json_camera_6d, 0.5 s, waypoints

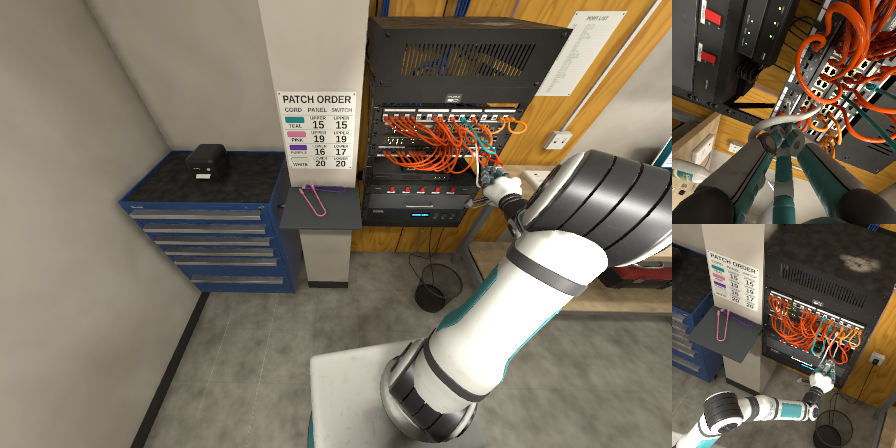R 514 -172 759, 6 -70 71, 49 -60 -63, 1, tips 0 -8 151, 8 -2 151, 5 8 149, -5 7 151, -9 -3 151. Base. Camera 1622, 0 -69 -73
{"arm": {"position": [0.514, -0.172, 0.759], "rotation": [-0.870, -0.385, -0.309, 0.490, -0.599, -0.633], "gripper": 0.001, "thumb": [0.000, -0.008, 0.151], "index": [0.008, -0.002, 0.151], "middle": [0.005, 0.008, 0.149], "ring": [-0.005, 0.007, 0.151], "little": [-0.009, -0.003, 0.151]}, "base": [0.000, 0.000, 0.000]}

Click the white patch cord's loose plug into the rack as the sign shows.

{"arm": {"position": [0.514, -0.175, 0.761], "rotation": [-0.870, -0.384, -0.309, 0.489, -0.600, -0.633], "gripper": 0.063, "thumb": [0.000, 0.035, 0.117], "index": [-0.044, 0.014, 0.100], "middle": [-0.022, -0.029, 0.102], "ring": [0.027, -0.038, 0.100], "little": [0.043, 0.014, 0.101]}, "base": [0.000, 0.000, 0.000]}
